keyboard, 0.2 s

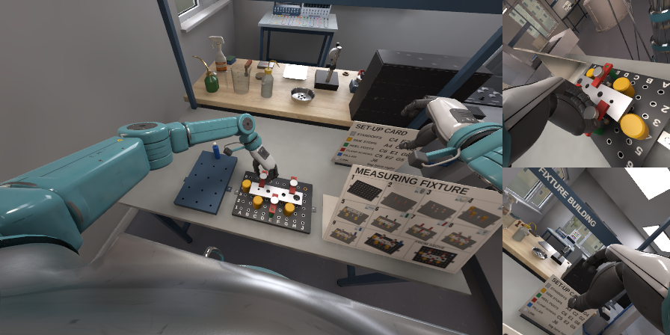R 378 276 321, 14 83 54, 20 -56 80, 65, tips 15 6 125, 24 87 125, 7 87 126. L 48 561 376, -1 100 1, -85 -1 53, 27, tips 16 -25 125, 24 -67 126, 6 -67 125. Base. Head 14 53. Camera 660, 0 80 60, 100 0 0

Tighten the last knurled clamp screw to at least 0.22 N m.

L> a1 q20 z4 thumb 0 3 -1 index 0 -3 -1 middle 0 -2 -1
